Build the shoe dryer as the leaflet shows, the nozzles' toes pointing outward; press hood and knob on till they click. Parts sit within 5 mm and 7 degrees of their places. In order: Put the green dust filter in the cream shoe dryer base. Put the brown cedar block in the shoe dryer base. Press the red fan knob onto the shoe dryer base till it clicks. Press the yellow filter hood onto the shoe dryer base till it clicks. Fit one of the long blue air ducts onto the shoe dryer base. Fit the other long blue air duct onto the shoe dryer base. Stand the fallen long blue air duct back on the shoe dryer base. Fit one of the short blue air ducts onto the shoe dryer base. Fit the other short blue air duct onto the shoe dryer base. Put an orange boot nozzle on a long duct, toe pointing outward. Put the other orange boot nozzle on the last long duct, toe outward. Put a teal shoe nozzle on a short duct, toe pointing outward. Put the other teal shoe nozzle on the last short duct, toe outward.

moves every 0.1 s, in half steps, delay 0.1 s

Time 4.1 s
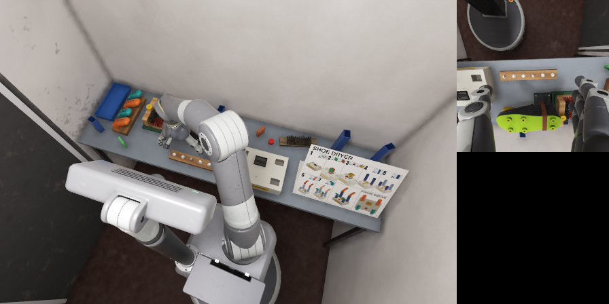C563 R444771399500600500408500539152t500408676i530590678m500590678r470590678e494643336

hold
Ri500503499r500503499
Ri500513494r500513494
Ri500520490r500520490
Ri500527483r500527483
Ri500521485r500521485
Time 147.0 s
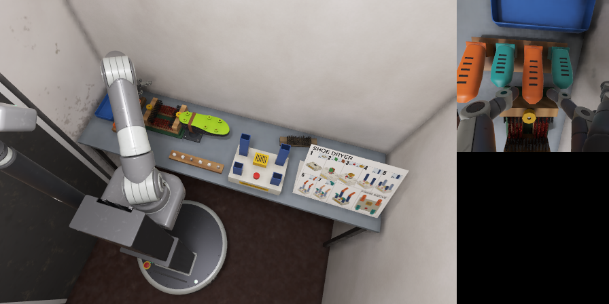C563 R370807485499600505530495595054t500460675i530624657m500538678r470625657e406675414

hold
hold
Rt500508501m500491500
Rt500511500m500488500
Rt500512500m500488500
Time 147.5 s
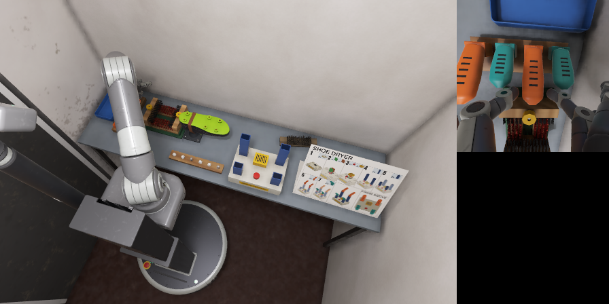C563 R370808485499600505530495595052t500461676i530624657m500536678r470625657e406675415

Rt500504499i500500501m500494498r500499501
Rt500512496i500496504m500481493r500495504
Rt500522491i500493506m500464484r500493506
Rt500529488i500493506m500457479r500493506
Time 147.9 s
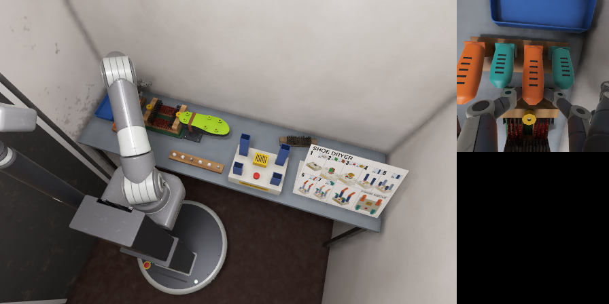C563 R370808485499600505530495595036t500468676i530624658m500528678r470623658e406675415

Ri500492506r500492506
R500486500t500529489i500492506m500457479r500492506
R500464500i500492506r500492506
R500438498i500492505r500492505
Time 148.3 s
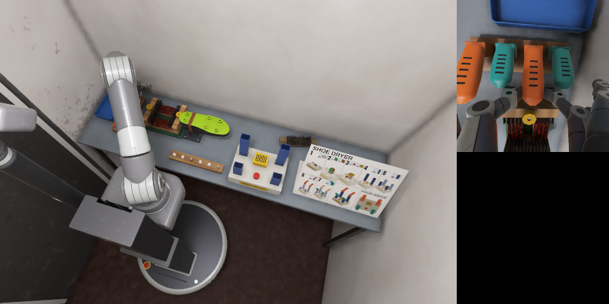C563 R370807485499600505530495595034t500470675i530614666m500527677r470614666e406675414

R500416498i500492505r500492505
R509402494500498500500i500493504r500493504
R522394487500494500500i500493504m500456479r500493504e532444458
R545404472498486500500
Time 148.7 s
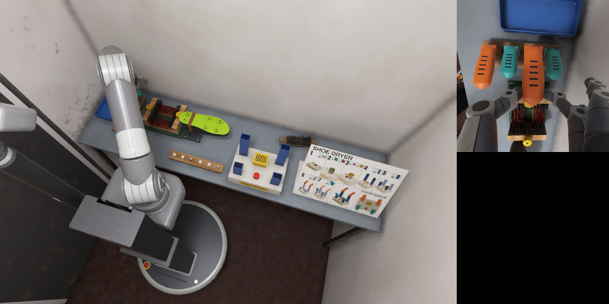C563 R371790485499600506529495596034t500470675i530605672m500528677r470604672e408665408

R574430453498476500500
R593456439498470500500i500497501r500497501
R600468433498468498500
R604472432498468498500i500497501r500498501
